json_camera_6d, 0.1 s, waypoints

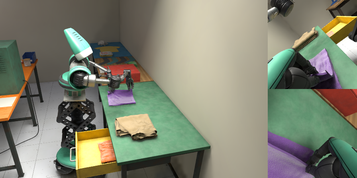R -49 4 2226, 15 98 15, 3 -16 99, 0, tips 15 39 125, 21 50 126, 8 51 126, -12 47 121, -27 49 110. L -245 19 2189, 9 100 5, -23 -2 97, 0, tips 16 -39 125, 21 -53 126, 2 -48 125, -13 -47 121, -27 -49 109. Base. Camera 1841, 1 -90 -43
{"right": {"position": [-0.049, 0.004, 2.226], "rotation": [-0.988, 0.141, 0.055, 0.032, -0.160, 0.987], "gripper": 0.000, "thumb": [0.015, 0.039, 0.125], "index": [0.021, 0.050, 0.126], "middle": [0.008, 0.051, 0.126], "ring": [-0.012, 0.047, 0.121], "little": [-0.027, 0.049, 0.110]}, "left": {"position": [-0.245, 0.019, 2.189], "rotation": [-0.970, 0.093, -0.223, -0.226, -0.025, 0.974], "gripper": 0.000, "thumb": [0.016, -0.039, 0.125], "index": [0.021, -0.053, 0.126], "middle": [0.002, -0.048, 0.125], "ring": [-0.013, -0.047, 0.121], "little": [-0.027, -0.049, 0.109]}, "base": [0.000, 0.000, 0.000]}

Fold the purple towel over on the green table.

{"right": {"position": [-0.055, 0.028, 2.260], "rotation": [-0.987, 0.154, 0.046, 0.027, -0.127, 0.992], "gripper": 0.000, "thumb": [0.020, 0.078, 0.104], "index": [0.019, 0.028, 0.115], "middle": [0.005, 0.038, 0.120], "ring": [-0.012, 0.047, 0.121], "little": [-0.027, 0.050, 0.110]}, "left": {"position": [-0.251, 0.044, 2.218], "rotation": [-0.970, 0.096, -0.223, -0.221, 0.032, 0.975], "gripper": 0.001, "thumb": [0.020, -0.077, 0.105], "index": [0.019, -0.028, 0.115], "middle": [0.005, -0.038, 0.120], "ring": [-0.013, -0.047, 0.121], "little": [-0.027, -0.050, 0.109]}, "base": [0.000, 0.000, 0.000]}
